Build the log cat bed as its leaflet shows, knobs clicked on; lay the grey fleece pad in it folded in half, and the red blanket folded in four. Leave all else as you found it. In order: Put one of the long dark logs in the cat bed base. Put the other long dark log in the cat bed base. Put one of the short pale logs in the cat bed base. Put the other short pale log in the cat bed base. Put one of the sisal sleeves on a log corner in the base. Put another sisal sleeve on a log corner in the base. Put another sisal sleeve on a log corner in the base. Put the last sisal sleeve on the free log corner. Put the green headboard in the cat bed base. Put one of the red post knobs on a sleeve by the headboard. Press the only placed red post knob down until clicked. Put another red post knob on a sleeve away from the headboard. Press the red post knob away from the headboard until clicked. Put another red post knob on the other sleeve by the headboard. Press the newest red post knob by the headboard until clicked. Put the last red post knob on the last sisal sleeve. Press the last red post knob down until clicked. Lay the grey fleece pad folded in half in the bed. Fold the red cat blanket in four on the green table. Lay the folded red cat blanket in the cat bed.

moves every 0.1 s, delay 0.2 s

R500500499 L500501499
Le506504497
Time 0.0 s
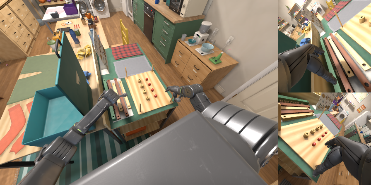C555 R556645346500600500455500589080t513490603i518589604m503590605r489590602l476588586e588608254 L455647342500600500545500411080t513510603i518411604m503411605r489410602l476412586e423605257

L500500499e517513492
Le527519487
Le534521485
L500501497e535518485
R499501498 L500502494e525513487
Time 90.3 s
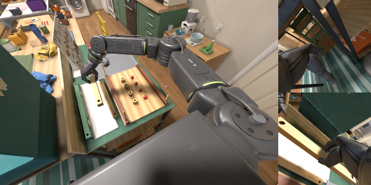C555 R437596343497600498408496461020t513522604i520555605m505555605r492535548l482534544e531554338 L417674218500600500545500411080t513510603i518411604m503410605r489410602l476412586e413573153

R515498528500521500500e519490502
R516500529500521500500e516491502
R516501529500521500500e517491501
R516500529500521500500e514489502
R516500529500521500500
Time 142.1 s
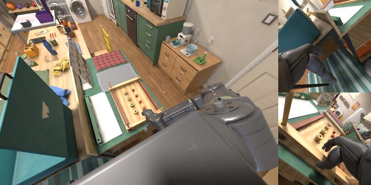C555 R512671317500600505452496588042t513512604i520566605m505567606r492534555l482533550e585589311 L417674218500600500545500411080t513510603i518411604m503410605r489410602l476412586e412573153

R494494505500488500500
R492497506500484500500
R491499508499482500500
R489500510499480500500
R488501510499480501500e497486512
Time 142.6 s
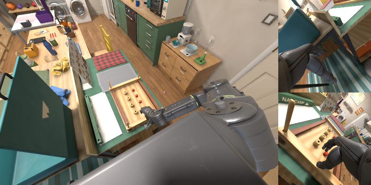C555 R509665319500600505442496581042t513512604i520566605m505567606r492534555l482533550e587586313 L417674218500600500545500411080t513510603i518411604m503410605r489410602l476412586e412573153

R487501511499479501500
R487501511499479500500
R487502511499479500500
R487502511499480500500
R487502510499480501500
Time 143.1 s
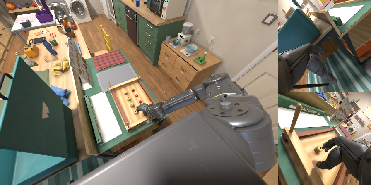C555 R504665323498600503420497560042t513512604i520566605m505567606r492534555l482533550e585581317 L417674218500600500545500411080t513510603i518411604m503410605r489410602l476412586e412573153

R486502511500480501500
R486502511500479500500
R487502510500480500500
R488502510499481500500
R491503508499483500500
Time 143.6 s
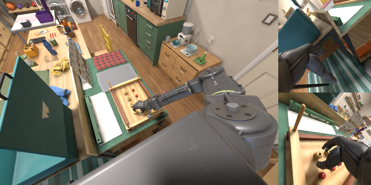C555 R498666328497600502406497533042t513512604i520566605m505567606r492534555l482533550e579577323 L417674218500600500545500411080t513510603i518411604m503410605r489410602l476412586e412573153

R493504507499485500500
R495507505500489500500
R495510504500493500500
R496515503500496500500
R498518501
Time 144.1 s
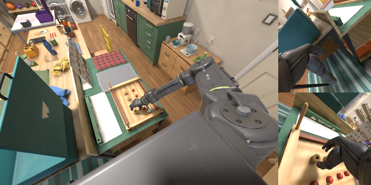C555 R494667331497600500400497509042t513512604i520566605m505567606r492534555l482533550e570572330 L417674218500600500545500411080t513510603i518411604m503410605r489410602l476412586e412573153

R500519500
R501518499
R501513499
hold
hold
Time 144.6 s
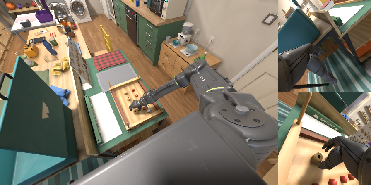C555 R493673332497600500400497506042t513512604i520566605m505567606r492534555l482533550e566576330 L417674218500600500545500411080t513510603i518411604m503410605r489410602l476412586e412573153

R500501500
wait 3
R500503500
R500505500
R501506500
R501506500
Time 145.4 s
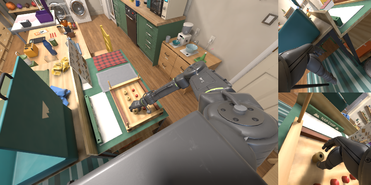C555 R493675332497600500400497506042t513512604i520566605m505567606r492534555l482533550e565577330 L417674218500600500545500411080t513510603i518411604m503410605r489410602l476412586e412573153

R501506499
R500507499
R500507500
R500506500
hold
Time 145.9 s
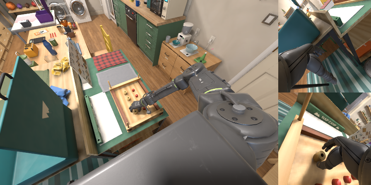C555 R493677332497600500400497506042t513512604i520566605m505567606r492534555l482533550e565579329 L417674218500600500545500411080t513510603i518411604m503410605r489410602l476412586e412573153

hold
hold
Rt500504500i500496500m500496500
Rt500505500i500495500m500494500
Rt500505500i500495500
Rt500504500i499495500m500494500
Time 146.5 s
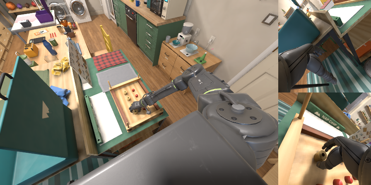C555 R492679332497600500400497506041t513512604i520566605m505566606r492534555l482533550e564580329 L417674218500600500545500411080t513510603i518411604m503410605r489410602l476412586e412573153

Rt500504500i500495500m500494500
Rt500504500i500495500m500494500
Rt500504500i500495500m500494500
Rt499500500i500499500m500498500
Rt500509498i499496499m500496498r500500499l501500499
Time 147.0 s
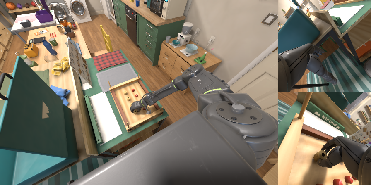C555 R493679332497600500400497506026t513519605i520558606m505557606r492534555l482533550e564580329 L417674218500600500545500411080t513510603i518411604m503410605r489410602l476412586e412573153

Rt501519495i499492498m500493496r500500497l501500498
Rt503524492i498489496m500490495
Rt503522493l501500498
Rt503522493i498488496m499489496r500500498l501500498
Rt502522493r500500498
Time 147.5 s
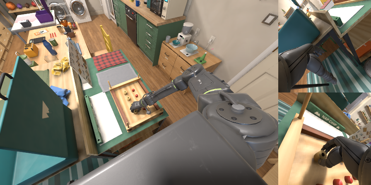C555 R493679332497600500400497506022t512521604i520556605m505555605r492534553l482533549e564580329 L417674218500600500545500411080t513510603i518411604m503410605r489410602l476412586e412573153

Rr500500498l500500498
hold
Rr500500498l500500498
R501499500
R501495500
R501489499r500501498l500501499
R501482499
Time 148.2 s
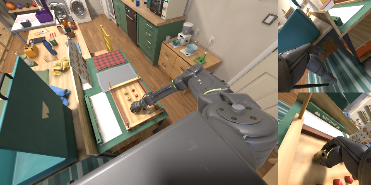C555 R493679332497600500400497506022t513521604i520556605m505554605r492534549l482533545e564580329 L417674218500600500545500411080t513510603i518411604m503410605r489410602l476412586e412573153

R501473499
R501466499
R501457499
R500449499
R499443496500500500500
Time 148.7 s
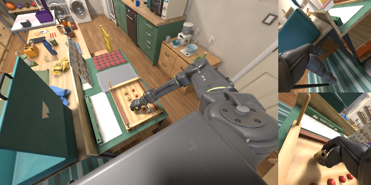C555 R493670332497600500400497506022t513521604i520556605m505554605r492535548l482534544e567573331 L417674218500600500545500411080t513510603i518411604m503410605r489410602l476412586e412573153

R498440491e508444507
R493445480500500500500
R488454466e507475500
R483469454e507502497
R481482448e501517498
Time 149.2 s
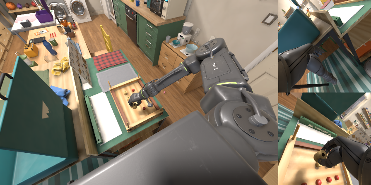C555 R492646330496600501400496506022t513521604i520556605m505554605r492535548l482534544e571554334 L417674218500600500545500411080t513510603i518411604m503410605r489410602l476412586e412573153

R482493450e492523500
R484498455e487521502
R486501462e485519502
R489502469e486515502
R492504478
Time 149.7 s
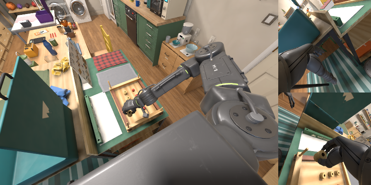C555 R484637311497600501400497506022t513521604i520556605m505554605r492535548l482534544e569560334 L417674218500600500545500411080t513510603i518411604m503410605r489410602l476412586e412573153

R496507486
R498509492
R500510497
R501509499
hold
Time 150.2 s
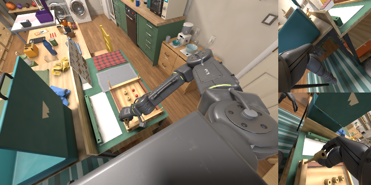C555 R480639302497600500400497506022t513521604i520556605m505554605r492535548l482534544e565566334 L417674218500600500545500411080t513510603i518411604m503410605r489410602l476412586e412573153

hold
hold
R501501499
Rt501522493r499501499l500501499
R501502499
R500503499
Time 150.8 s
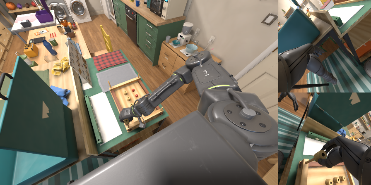C555 R480641301497600500400497506022t513521604i520556605m505554605r492535548l482534544e565567334 L417674218500600500545500411080t513510603i518411604m503410605r489410602l476412586e412573153

R500504500
R501505500
R501505500
R501505499
R501505499
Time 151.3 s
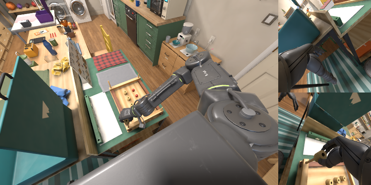C555 R480642301497600500400497506022t512521604i520556605m505554605r491536547l482535543e564568334 L417674218500600500545500411080t513510603i518411604m503410605r489410602l476412586e412573153

R501505499
R501505500
R500506500
R500506499
R501507499
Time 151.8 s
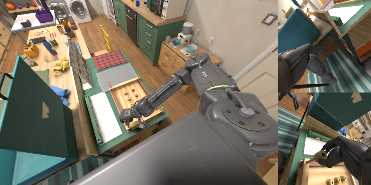C555 R480644301497600500400497506022t512521604i520556605m505554605r491536547l482535543e564569333 L417674218500600500545500411080t513510603i518411604m503410605r489410602l476412586e412573153

R501507499
R501508500
R501508500
R501508500
R501508500
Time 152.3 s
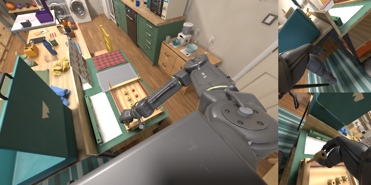C555 R480646301497600500400497506022t512521604i520556605m505554605r491536547l482535543e564571333 L417674218500600500545500411080t513510603i518411604m503410605r489410602l476412586e412573153

R501508499
R500508499
R500508499
R501508500
R501508500
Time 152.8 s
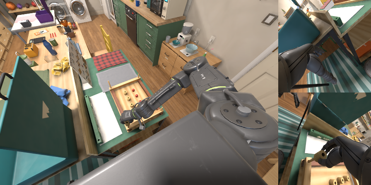C555 R480649301497600500400497506022t512521604i520556605m505554605r491536547l482535543e564573332 L417674218500600500545500411080t513510603i518411604m503410605r489410602l476412586e412573153

R501508500
R501508499
R501509499e498500501
R501509499
R500508500
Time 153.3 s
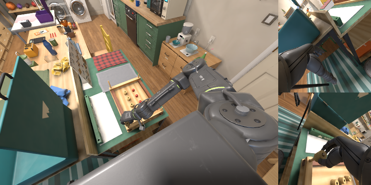C555 R480652301497600500400497506022t512521604i520556605m505554605r491536547l482535543e564575331 L417674218500600500545500411080t513510603i518411604m503410605r489410602l476412586e412573153

R501508500
R501508500
R501508499
R501508499
R501508499
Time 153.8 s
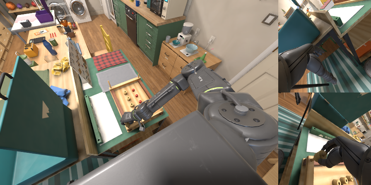C555 R480656301497600500400497506022t512521604i520556605m505554605r491536547l482535543e563577331 L417674218500600500545500411080t513510603i518411604m503410605r489410602l476412586e412573153

R501508500
R500508500
R500508500
R501509499
R501509499
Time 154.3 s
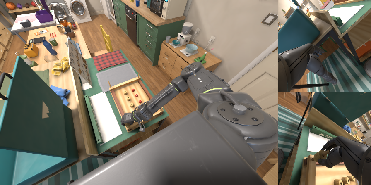C555 R480659301497600500400497506022t512521604i520556605m505554605r491536547l482535543e562579330 L417674218500600500545500411080t513510603i518411604m503410605r489410602l476412586e412573153

R501508499
R501507500
R501506500
R501506500t503523493i498487497m500491497r500501500
R501505500
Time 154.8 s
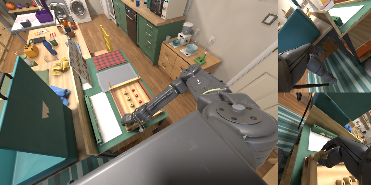C555 R480662301497600500400497506022t512521604i520556605m505554605r491536547l482535543e562581329 L417674218500600500545500411080t513510603i518411604m503410605r489410602l476412586e412573153

R501505500
R501504500
hold
hold
hold
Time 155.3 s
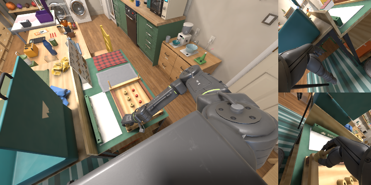C555 R480663301497600500400497506022t512521604i520557606m505555606r491536547l482535543e562582329 L417674218500600500545500411080t513510603i518411604m503410605r489410602l476412586e412573153

Rt502516495i499490497m500493497
Rt500505499i500497499m500498499
Rt500499500i500501500m500501500
Rt500499500i500502500m500501500
Rt500499500i499502500m500502500
R500501499t500498500i500502500m500502500
Rt500494500i500505500m500507500r500500501l500500501
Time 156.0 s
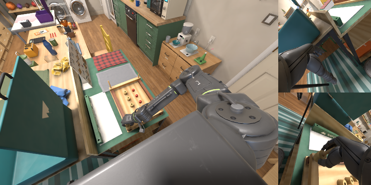C555 R480664301497600500400497506026t512519604i520559606m504556606r491536547l482535543e562582329 L417674218500600500545500411080t513510603i518411604m503410605r489410602l476412586e412573153

Rt500492500i500508500m500510500r500498503l500499503
Rt500494500r500497504
Ri500503499m501504499r500499504l501499504
Rr500500502l500500503
Rt501500500r500500502
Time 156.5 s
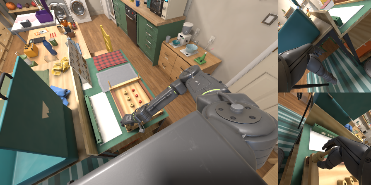C555 R480664301497600500400497506041t512512605i520566606m505566606r491534550l481534545e562582329 L417674218500600500545500411080t513510603i518411604m503410605r489410602l476412586e412573153

Rr500500502
Rl501500501
Rr500500502
hold
R501500500l500499501
R501496500r500500501
R501491500
R501482499
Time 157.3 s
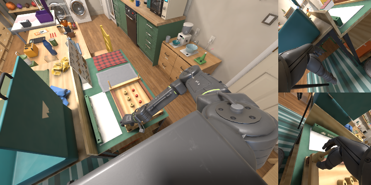C555 R480664301497600500400497506043t513511604i520567605m505567605r491534555l482533549e562582329 L417674218500600500545500411080t513510603i518411604m503410605r489410602l476412586e412573153

R501474499e503479509
R501468499e503475510
R501466500e503473510
R501465500
R501467504
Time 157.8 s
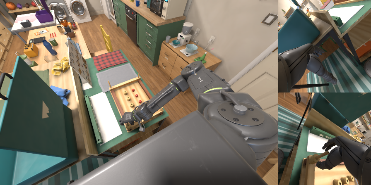C555 R480655301497600500400497506043t513511604i520567605m505567605r491534555l482533550e563577331 L417674218500600500545500411080t513510603i518411604m503410605r489410602l476412586e412573153

R502476515500501500500
R503487530500503500500
R505498545500504500500
R506505556500505500500
R506508562500505500500e504476504
